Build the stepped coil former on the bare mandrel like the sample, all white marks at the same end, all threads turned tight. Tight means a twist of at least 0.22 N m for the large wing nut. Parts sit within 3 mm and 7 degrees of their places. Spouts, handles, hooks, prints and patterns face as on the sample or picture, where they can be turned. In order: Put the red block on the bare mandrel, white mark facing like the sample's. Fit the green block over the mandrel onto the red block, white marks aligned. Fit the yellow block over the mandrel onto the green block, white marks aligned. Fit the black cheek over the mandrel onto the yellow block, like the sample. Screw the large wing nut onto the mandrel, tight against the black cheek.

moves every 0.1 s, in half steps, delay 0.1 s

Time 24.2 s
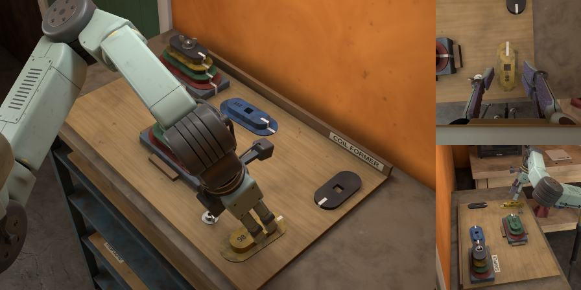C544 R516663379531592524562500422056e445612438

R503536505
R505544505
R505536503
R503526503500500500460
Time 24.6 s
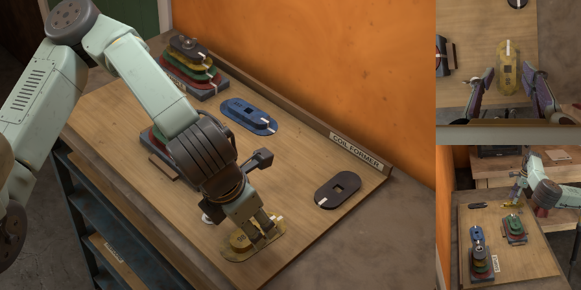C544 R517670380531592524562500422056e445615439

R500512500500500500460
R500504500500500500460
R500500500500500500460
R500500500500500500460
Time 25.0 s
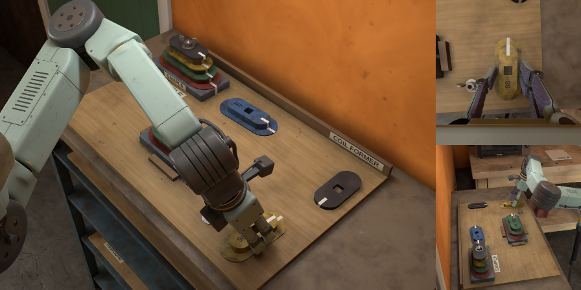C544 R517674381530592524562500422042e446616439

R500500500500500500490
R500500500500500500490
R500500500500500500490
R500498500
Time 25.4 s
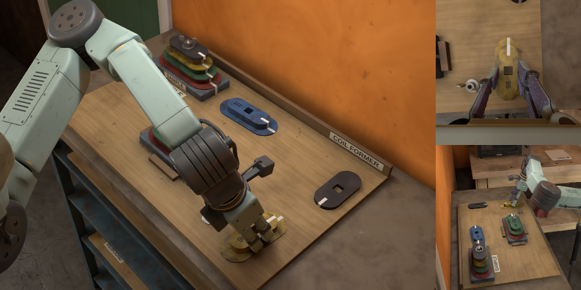C544 R517674381530592524562500422036e446616439

R500488502500502500500
R499476504500504500500
R493456511500510500500
R487440522500518500500
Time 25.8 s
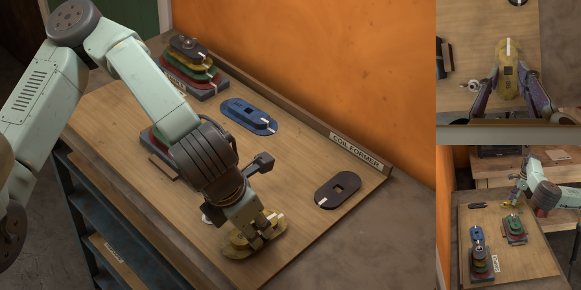C544 R517671381531592524561500421036e445615440

R476430542500532500500e432518527
R466430558500546500500e416544536
R459440569500554500500
R457450572502558500500
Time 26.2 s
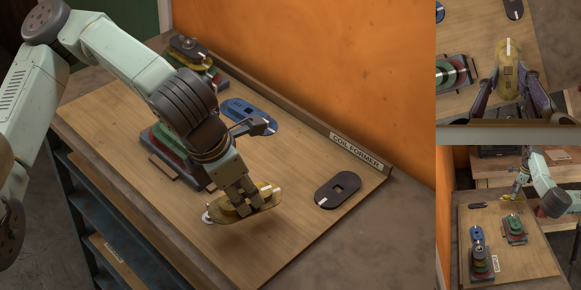C544 R512657389536592515540500409036e431619445

R454458576502562500500
R453466577502564500500
R452472581500566502500e424552507
R450478581500566502500e427524497
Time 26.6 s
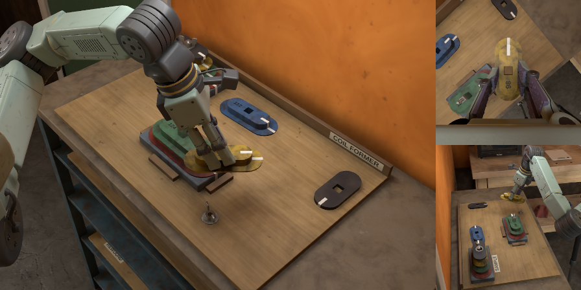C544 R502647405539592498496500400036e412635450

R450482581502568500500e428504492
R451490577502566500500e437488488
R455498570502560500500e450480486
R464504559502548499500e461484489
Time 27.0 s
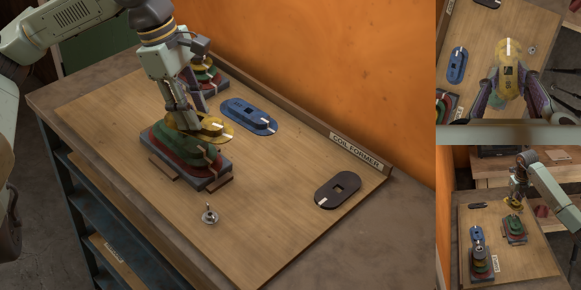C544 R491643423533592480448500415036e397637449

R476510542502534500500e475486492
R486514524500520500500e485490494
R496514509e489494495
R498512501502502500500e489492495
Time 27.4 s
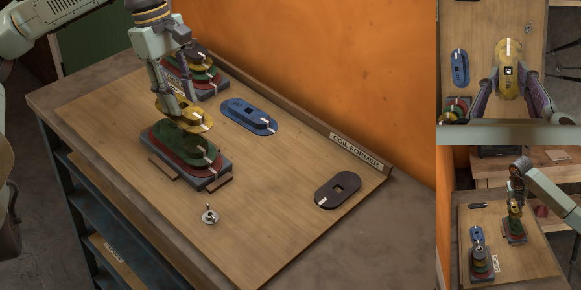C544 R485646433527592471427500432036e390634447

Re493490496
R500504500
hold
hold
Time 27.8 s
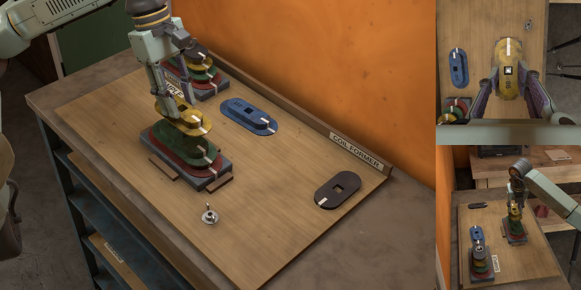C544 R485647433526592472426500432036e389633446

hold
R500508500498500500500
R500516500
R500524502
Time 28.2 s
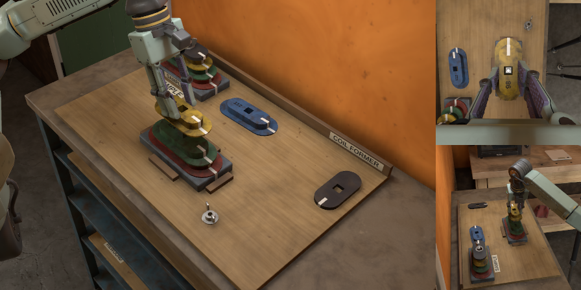C544 R485648433526592472426500432036e389634446

R500524500
R500522500
R500518500
R500522502
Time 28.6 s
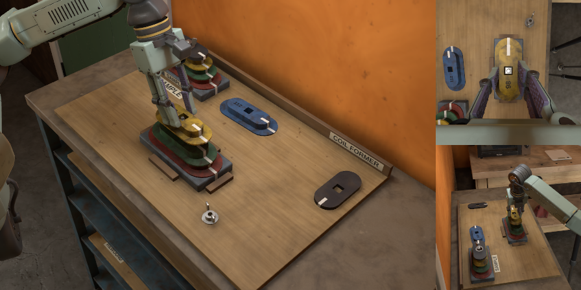C544 R485653433526592471426500432036e388637447

R500526500
R500522500
R500516500
R500508500
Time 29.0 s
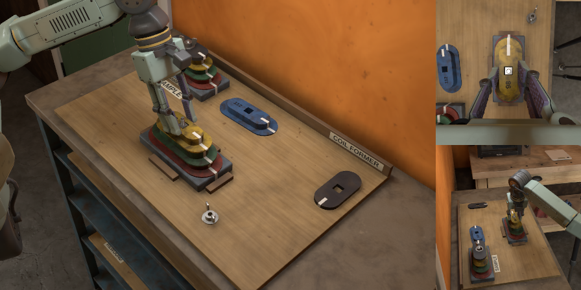C544 R485658433526592471426500432036e387640447

hold
hold
R500502500500500500510
hold
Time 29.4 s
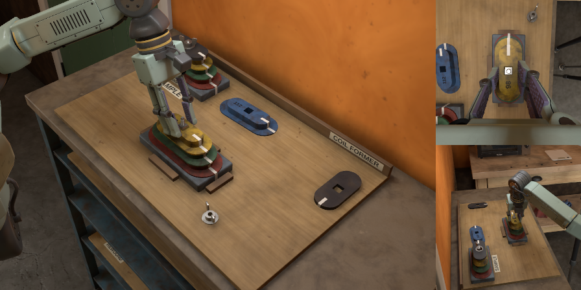C544 R485659433526592471426500432036e387640447

hold
hold
R500492500500500500508
R500482500
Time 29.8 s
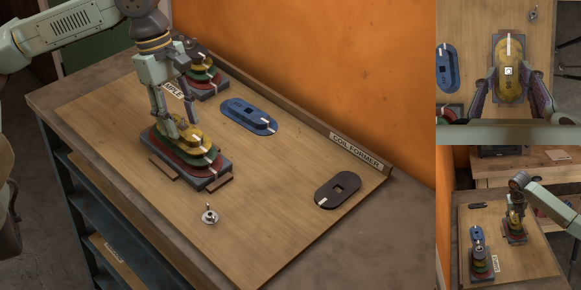C544 R485659433526592471426500432047e387641447

R509466498500496500521
R520448494502488500500
R540444487505478505500
R562454480506464508500
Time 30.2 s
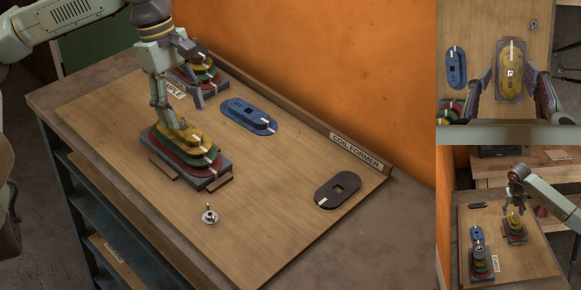C544 R488650432527593474431500428068e389635447

R582472474508450510500
R593492470507442512500
R598508467505440513500e598446492
R600520468505440513500e615478498
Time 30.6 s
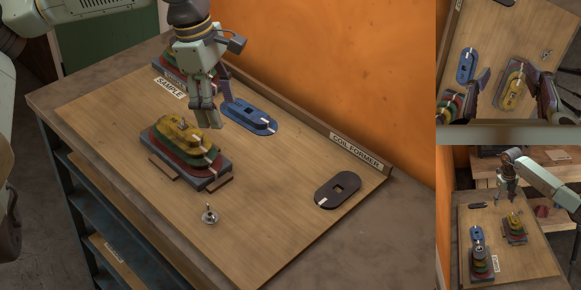C544 R506645426525596489463499407070e403617445

R599528470503442513500e622494495
R596532469501442513500e626504488
R598538465501440515500e626506478
R596544469499442514500
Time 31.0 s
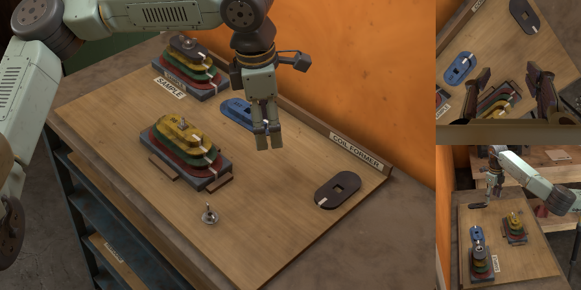C544 R527651419517599500506499400070e430614443

R596544467499442514500
R594546468497442512500
R587544469495446511500
R576540472494452509500
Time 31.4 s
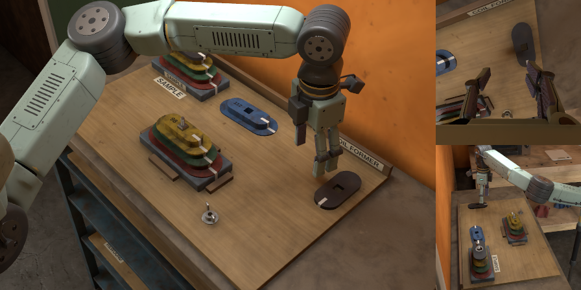C544 R548660412505600503548500412070e456614434

R558532481495464505500
R540524487497476503500
R520516494500488502500
R507512497500496500500
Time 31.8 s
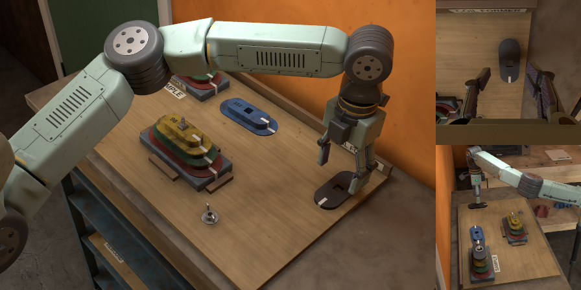C544 R559666408500600500567500426070e471618425

R502508500
hold
hold
hold
R500508502
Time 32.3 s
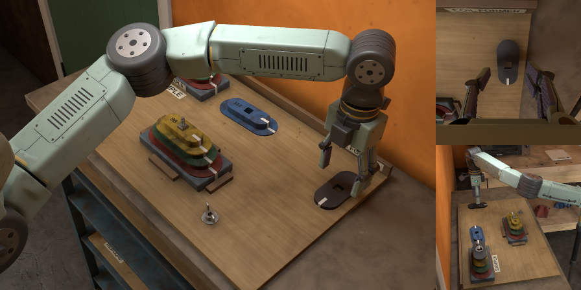C544 R560667408500600500568500427070e472619424

R500518502
R500532500
R500538500
R500534502
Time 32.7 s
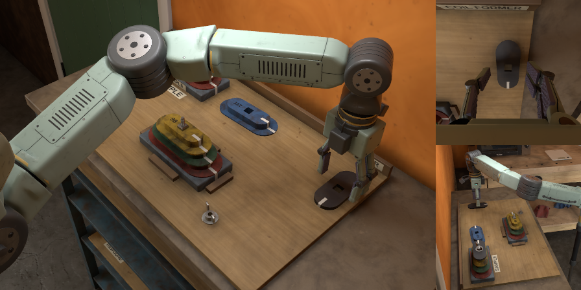C544 R560673408500600500568500426070e472621426

R500522502500500500460
R500512500500500500460
R500504500500500500460
R500500500500500500460
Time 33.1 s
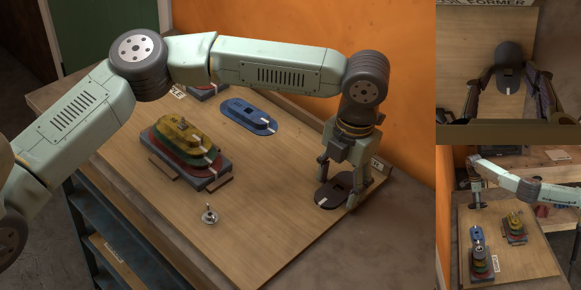C544 R560677408500600500568500427059e472623426

R500498500500500500460
R500500500500500500460
R500500500500500500490
R500500500500500500490
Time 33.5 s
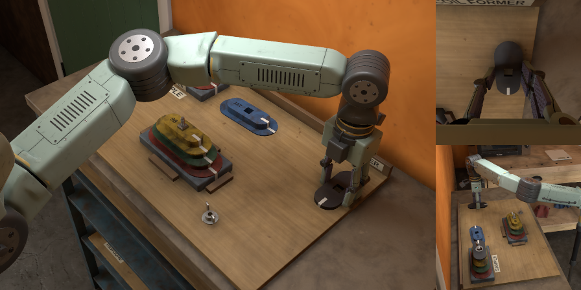C544 R560677408500600500568500427050e472623426

R498498500500500500490
R491494502500494500500
R478486507500486500500
R458472513498474500500
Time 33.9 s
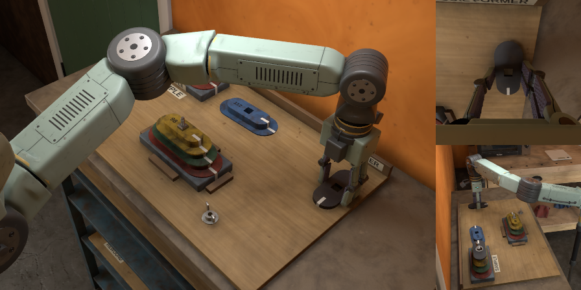C544 R558676409500600500570500429049e471622427

R438462520498464500500
R420452527500452500500
R411450529500446502500e418474536
R407448528498444501500e418488536
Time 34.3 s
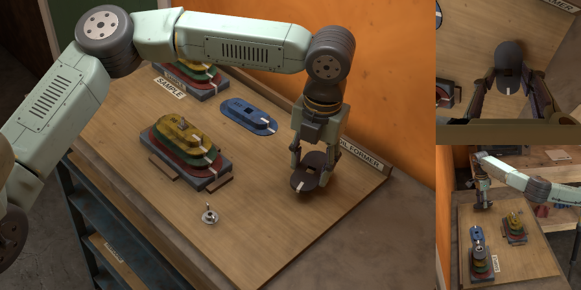C544 R542666414501600500590499457049e454614435

R402450533500440502500e409478528
R400450532500440502500e410482524
R403452531500442502500e413492521
R402456533498440501500e407484513
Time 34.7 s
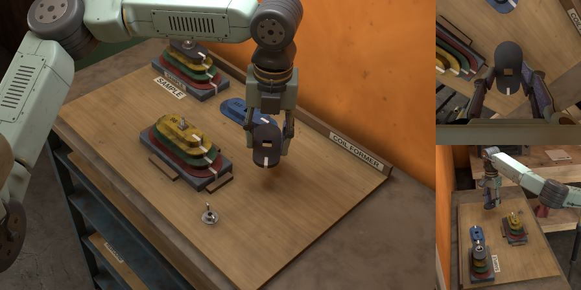C544 R523656420501600501600499495049e439612440

R403460531498440501500e403474502
R401462530500438502500e402476496
R398466534500436502500e405498501
R409480530498444501500e416510501
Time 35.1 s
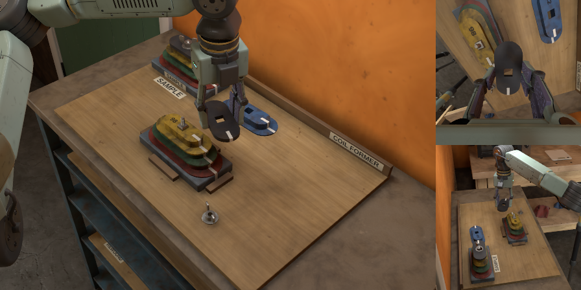C544 R501648427501600501592499540049e417607441

R420494527498452501500e421504494
R445506518500468502500
R471514510500482502500
R489516504500492502500
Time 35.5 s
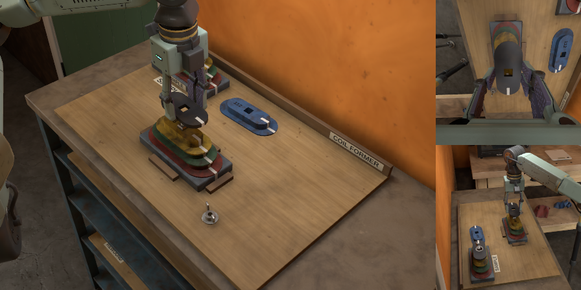C544 R487647431501600500575499566049e400609441

R498512501
R500508500
R500504500
hold
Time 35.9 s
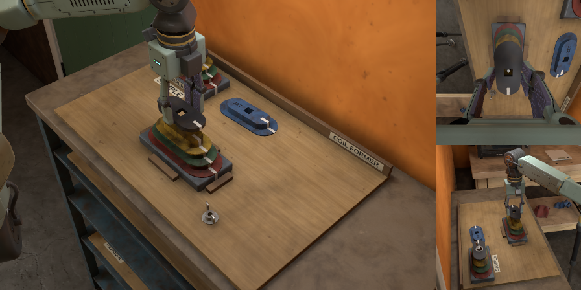C544 R486650432500600500574500567049e398609441

hold
R502510499
R502522499
R502528499
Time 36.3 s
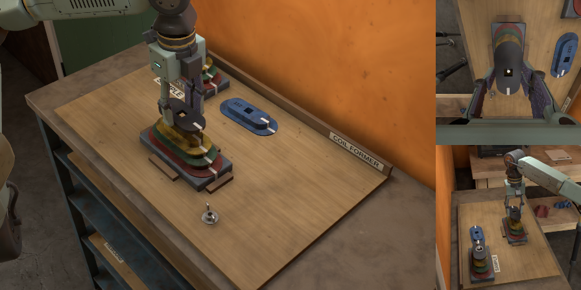C544 R486651432500600500574500567049e398610441

R502526499
R500522498
R500516500
hold
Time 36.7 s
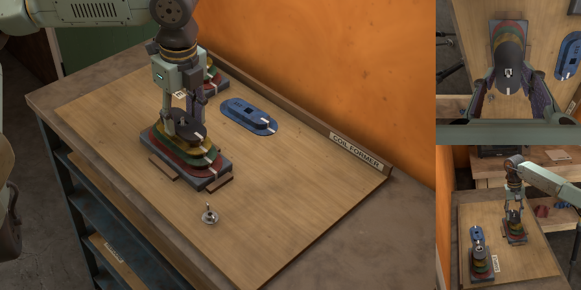C544 R486657431500600500574500567049e398612442

hold
R500504500500500500510
hold
hold
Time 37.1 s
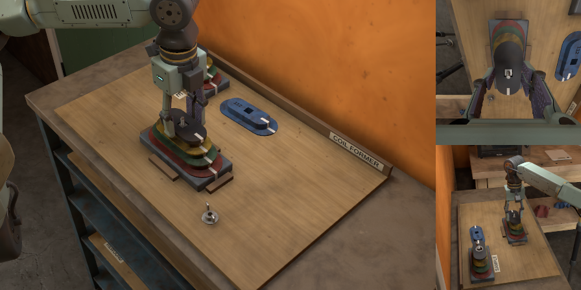C544 R486657431500600500574500567053e398612442

R500498500
R500496500500500500508
R500488500
R500476498500500500475
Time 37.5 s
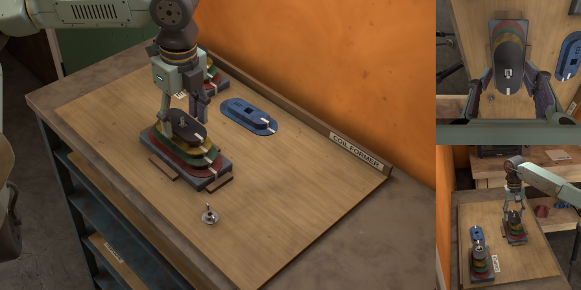C544 R486657431500600500574500567066e398612442

R504460491500502500500
R507454477500506500500e518482494
R515466454500512500500e527486498
R524488432500520500500
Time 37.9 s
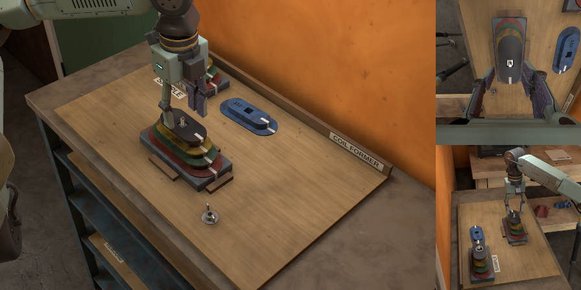C544 R488649428500600500576500565049e400609441

R530514415500524500500
R532534405500526500500
R532546407500526500500
R529552408498526500500e566514507
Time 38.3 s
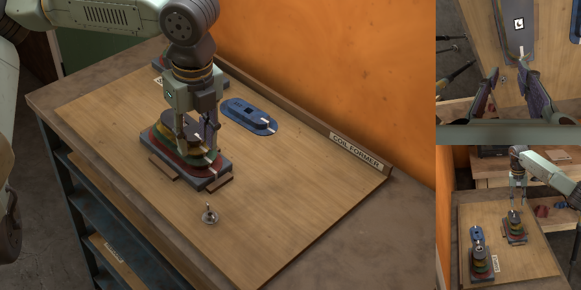C544 R494653409500600501587500550038e409606441

R526554422498522500500e570542518
R520550439498518500500e563548519
R513540460498512500500
R507526479498506500500
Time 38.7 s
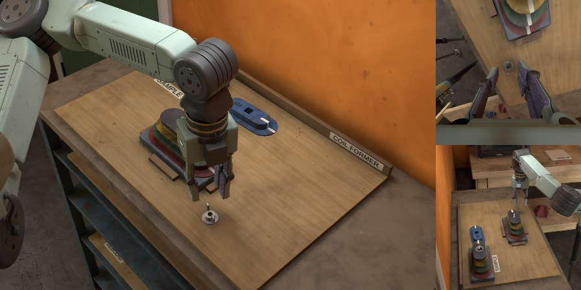C544 R499664394500600500593500536038e424613443

R502516490
R500512498
hold
hold
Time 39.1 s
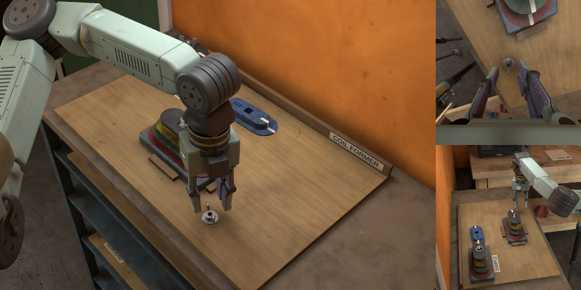C544 R500667392500600500594500534038e426614444

hold
R500508500
R500516502
R501528502
